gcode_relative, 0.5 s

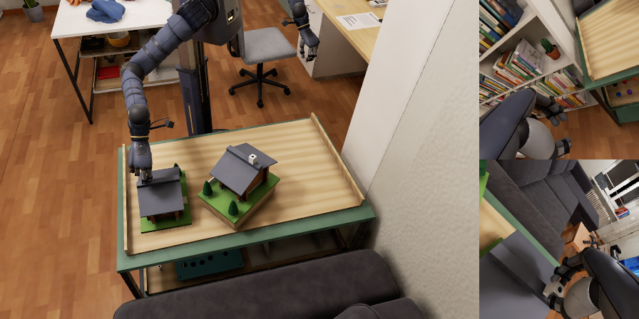R 131 -747 205, -16 -15 -98, 64 -77 1, 15, tips 15 31 124, 24 62 125, 7 61 125, -10 42 56, -22 41 52. L 419 220 217, 0 0 -100, -86 51 0, 24, tips 15 -27 124, 24 -66 125, 6 -66 125, -10 -40 66, -21 -39 60. Base. Camera 761 -1305 1144, -28 61 -74, 91 42 -1

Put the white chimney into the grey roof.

T1 G91 G1 X0.7 Y0.3 Z-9.2 A0.0 B0.0 C0.0 S13.5
T1 M100 (thumb) -0.5 -17.8 5.8
T1 M100 (index) 1.9 7.7 2.5
T1 M100 (middle) 0.6 9.6 3.9
T1 M100 (ring) -0.2 0.2 0.0
T2 G91 G1 X0.0 Y0.0 Z0.0 A0.0 B0.0 C0.0 S24.0
